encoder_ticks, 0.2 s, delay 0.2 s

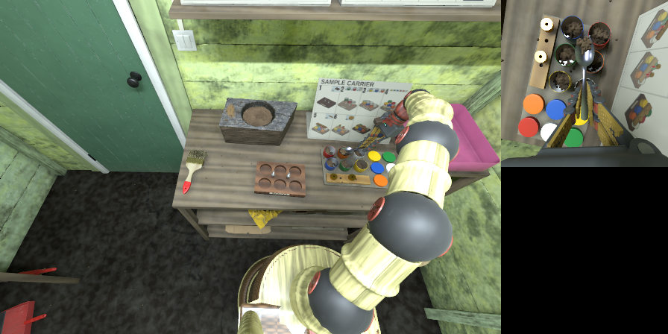R joints 32 37 48 33 11 72 39, 649 -332 892, -6 25 -97, 97 24 0, 10. Torso joints 241. Base. Head 2 60. Camera 47 187 1716, 50 2 -87, 3 -100 0
2415,2472,2599,2421,2172,2870,2496,10,241,0,0,2048,2068,2726

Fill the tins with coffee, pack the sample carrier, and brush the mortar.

2418,2475,2597,2419,2160,2863,2498,0,241,0,0,2048,2068,2726
